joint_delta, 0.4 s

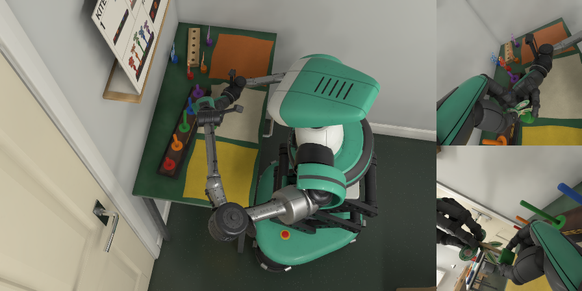R joints 2 39 -7 124 117 -37 22, 438 -71 889, -15 98 13, 98 17 -9, 13, tips 14 27 124, 15 65 126, 7 44 67, -10 41 60, -21 41 54. L joints 124 36 -93 113 104 -51 12, 440 -61 961, -5 -7 -100, -38 92 -5, 3, tips 15 -36 125, 25 -54 126, 6 -55 125, -10 -40 59, -22 -40 53. Torso joints 148. Base. Camera 278 706 2293, 8 -44 -89, -99 -14 -2

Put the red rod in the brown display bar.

R500500500500500500500499t500499500m500500500r500500500l500500500 L500500500500500500500497t501491497i499506498m500503499r500497498l500500500 B500500500
